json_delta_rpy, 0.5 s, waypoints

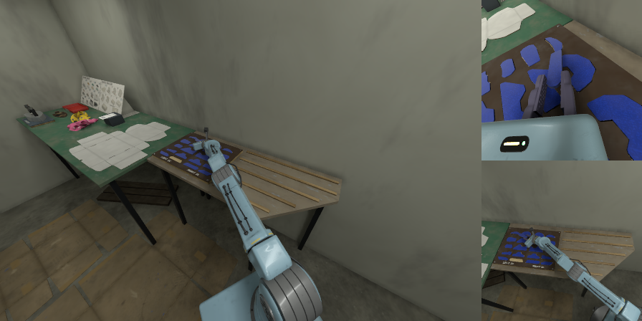R 972 -30 54, 96 10 -25, 10 -100 0, 23. Head -26 38. Camera 18 146 621, 71 -35 -62, -44 -90 0

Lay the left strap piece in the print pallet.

{"arm": {"position": {"x": -2.3, "y": 17.8, "z": -0.3}, "rotation": {"roll": 0.1, "pitch": 0.3, "yaw": -10.5}, "grip": 0.24}}
